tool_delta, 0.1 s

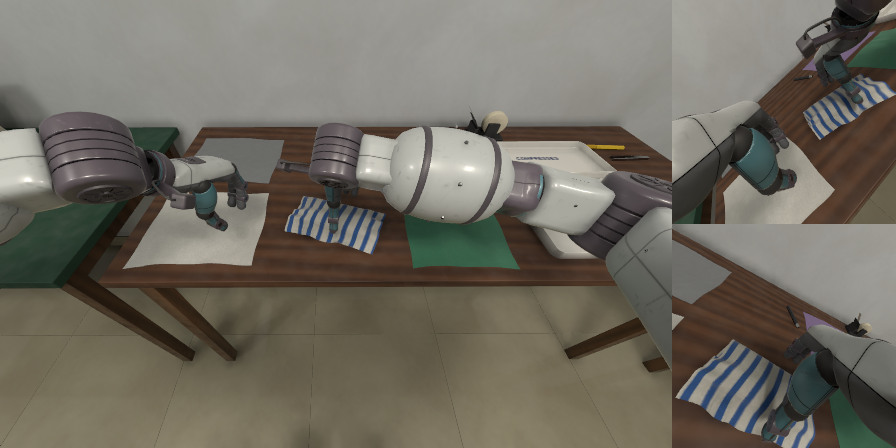R 15 459 463, -1 100 0, 30 1 95, 118, tips 21 -11 153, 30 127 154, 6 127 155. L -224 390 377, 0 100 9, -31 8 -95, 40, tips 21 -28 153, 30 -88 155, 6 -88 155. Base. Head 0 49. Camera 1323, 0 75 66, 100 0 0

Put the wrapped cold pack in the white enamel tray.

R500501522499500500499t500501500i500500500m500500500 L500500500t500499500i500500500m499500500 B500500500 E500500
